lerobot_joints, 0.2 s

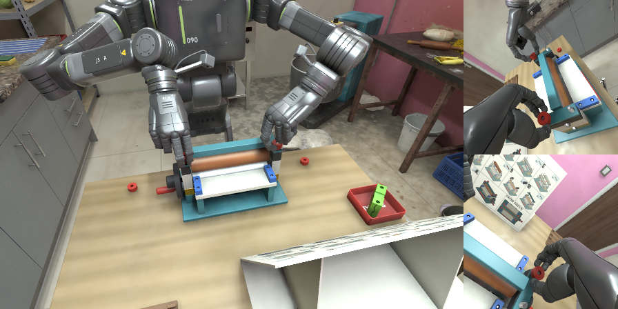R joints 73 37 -67 109 47 -88 61, 511 -123 1060, 0 0 -100, 100 5 0, 21, tips 17 31 124, 24 67 125, 6 67 125, -10 41 57, -22 41 52. L joints 74 34 -62 82 95 -76 -38, 519 101 1059, 0 0 -100, -17 99 0, 20, tips 16 -31 124, 24 -67 126, 6 -65 125, -10 -41 58, -22 -39 53. Torso joints 371. Base. Camera 966 -112 1429, -75 17 -64, 23 97 -1
{"right_j1.pos": 72.7, "right_j2.pos": 37.0, "right_j3.pos": -67.2, "right_j4.pos": 108.5, "right_j5.pos": 47.0, "right_j6.pos": -88.0, "right_j7.pos": 60.5, "right_grip.pos": 22, "right_thumb_x.pos": 16.7, "right_thumb_y.pos": 31.3, "right_thumb_z.pos": 123.9, "right_index_x.pos": 24.4, "right_index_y.pos": 66.7, "right_index_z.pos": 125.0, "right_middle_x.pos": 5.9, "right_middle_y.pos": 67.3, "right_middle_z.pos": 124.9, "right_ring_x.pos": -9.9, "right_ring_y.pos": 41.2, "right_ring_z.pos": 57.2, "right_little_x.pos": -22.2, "right_little_y.pos": 41.1, "right_little_z.pos": 52.0, "left_j1.pos": 73.6, "left_j2.pos": 33.7, "left_j3.pos": -62.4, "left_j4.pos": 82.1, "left_j5.pos": 95.4, "left_j6.pos": -75.7, "left_j7.pos": -37.6, "left_grip.pos": 21, "left_thumb_x.pos": 15.9, "left_thumb_y.pos": -30.6, "left_thumb_z.pos": 123.9, "left_index_x.pos": 24.3, "left_index_y.pos": -67.2, "left_index_z.pos": 126.4, "left_middle_x.pos": 5.9, "left_middle_y.pos": -64.8, "left_middle_z.pos": 125.5, "left_ring_x.pos": -9.9, "left_ring_y.pos": -41.2, "left_ring_z.pos": 58.4, "left_little_x.pos": -21.8, "left_little_y.pos": -39.1, "left_little_z.pos": 53.2, "t1.pos": 371.5, "forward.pos": 0.0, "left.pos": 0.0, "turn_left.pos": 0.0}

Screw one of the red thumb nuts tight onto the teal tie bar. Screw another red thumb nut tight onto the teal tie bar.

{"right_j1.pos": 71.6, "right_j2.pos": 41.7, "right_j3.pos": -65.0, "right_j4.pos": 105.7, "right_j5.pos": 60.0, "right_j6.pos": -73.8, "right_j7.pos": 32.4, "right_grip.pos": 24, "right_thumb_x.pos": 15.6, "right_thumb_y.pos": 30.6, "right_thumb_z.pos": 123.8, "right_index_x.pos": 24.1, "right_index_y.pos": 67.4, "right_index_z.pos": 124.8, "right_middle_x.pos": 6.2, "right_middle_y.pos": 69.7, "right_middle_z.pos": 124.9, "right_ring_x.pos": -10.1, "right_ring_y.pos": 41.6, "right_ring_z.pos": 57.0, "right_little_x.pos": -21.9, "right_little_y.pos": 41.1, "right_little_z.pos": 51.5, "left_j1.pos": 73.1, "left_j2.pos": 38.1, "left_j3.pos": -64.8, "left_j4.pos": 93.8, "left_j5.pos": 80.9, "left_j6.pos": -68.1, "left_j7.pos": -6.2, "left_grip.pos": 25, "left_thumb_x.pos": 15.9, "left_thumb_y.pos": -27.6, "left_thumb_z.pos": 123.9, "left_index_x.pos": 23.3, "left_index_y.pos": -69.2, "left_index_z.pos": 125.4, "left_middle_x.pos": 5.9, "left_middle_y.pos": -66.8, "left_middle_z.pos": 124.5, "left_ring_x.pos": -9.9, "left_ring_y.pos": -41.3, "left_ring_z.pos": 58.5, "left_little_x.pos": -21.4, "left_little_y.pos": -38.9, "left_little_z.pos": 53.6, "t1.pos": 371.4, "forward.pos": 0.0, "left.pos": 0.0, "turn_left.pos": 0.0}
